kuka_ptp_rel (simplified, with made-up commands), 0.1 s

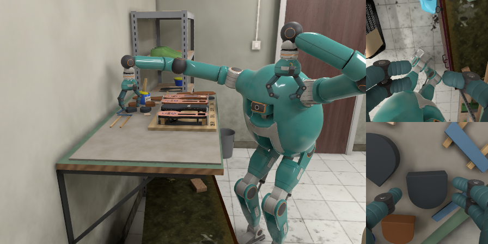R joints 117 76 -81 47 99 -97 -1, 610 -502 47, 1 0 -100, 100 -3 1, 65, tips 0 -42 145, 12 40 147, -12 41 147. L joints 128 92 -55 116 -54 115 16, 367 273 199, 0 0 -100, 65 -76 0, 35, tips 0 27 130, 12 -26 131, -12 -26 131. Torso joints 372. Base. Camera 1284 868 466, -57 -76 -33, -80 60 -1

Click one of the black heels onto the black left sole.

R: PTP_REL {A1 -0.48, A2 -0.01, A3 0.08, A4 0.12, A5 0.04, A6 0.42, A7 0.02}
R: GRIP(65.2)
